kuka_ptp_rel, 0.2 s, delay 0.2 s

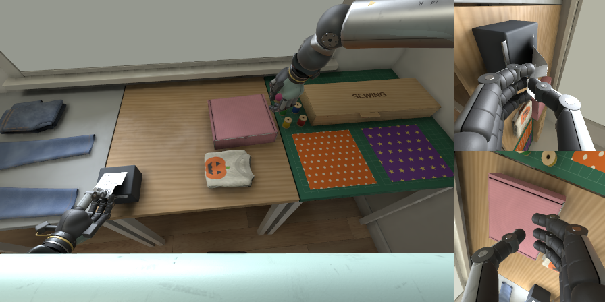R joints 112 33 -126 95 -47 5 -56, 647 -166 205, 31 17 -94, -82 -45 -35, 10, tips 0 -15 145, 23 13 146, 0 13 146, -23 13 147. L joints -40 90 -53 136 69 -14 -134, 335 365 122, 88 -8 -47, 47 -4 88, 0, tips 0 6 144, 23 -2 144, 0 -7 147, -23 -2 144. Torso joints 750. Base. Head 0 57. Camera 123 1 703, 54 0 -84, 0 -100 0

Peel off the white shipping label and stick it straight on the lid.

R: GRIP(10.1)
L: PTP_REL {A1 0.43, A2 1.39, A3 0.23, A4 0.96, A5 0.85, A6 -0.16, A7 0.25}
